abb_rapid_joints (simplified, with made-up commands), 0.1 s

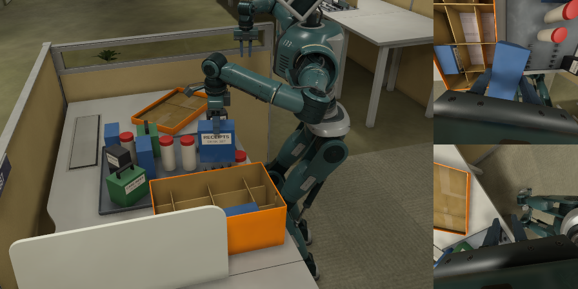R joints 127 76 -103 140 -67 98 -26, 274 -267 319, 1 0 -100, -100 0 -1, 26. L joints 117 83 -99 106 -77 103 27, 376 416 327, 2 -10 -99, 3 -99 10, 60. Torso joints 399. Base. Camera 294 1526 949, 6 -84 -53, -100 -5 -4
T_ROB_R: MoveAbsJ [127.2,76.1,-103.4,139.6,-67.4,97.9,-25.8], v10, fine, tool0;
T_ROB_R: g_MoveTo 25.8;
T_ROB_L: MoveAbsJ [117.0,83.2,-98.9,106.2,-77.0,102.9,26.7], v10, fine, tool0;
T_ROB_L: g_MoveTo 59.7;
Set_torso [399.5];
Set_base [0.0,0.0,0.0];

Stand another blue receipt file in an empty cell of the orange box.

T_ROB_R: MoveAbsJ [127.2,76.2,-103.5,139.6,-67.4,97.9,-25.9], v10, fine, tool0;
T_ROB_L: MoveAbsJ [116.9,90.3,-97.6,106.0,-79.5,105.5,30.7], v400, fine, tool0;
T_ROB_L: g_MoveTo 55.0;
Set_base [-0.1,0.2,0.0];
